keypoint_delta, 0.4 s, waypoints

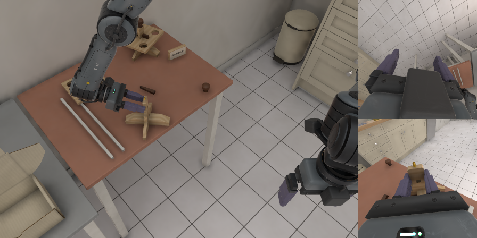R -133 827 676, 94 34 -8, -9 0 -100, 35. L 261 572 224, 0 100 0, -100 0 0, 94. Base. Camera 935, 0 81 59, 100 0 0

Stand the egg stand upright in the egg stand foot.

R500500500502501520498501478 L500500500 B500500500
